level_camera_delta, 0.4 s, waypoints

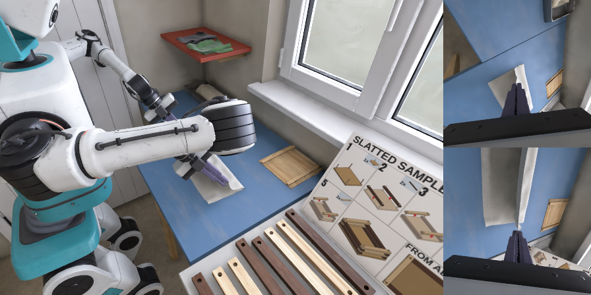R 0 607 570, 60 79 9, 70 -58 41, 2. L -148 601 813, 59 80 -10, 78 -54 32, 2. Base. Camera 1452, 0 63 77, 100 1 0

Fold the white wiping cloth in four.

R481521488506500492498 L480523489500500499498 B500500500
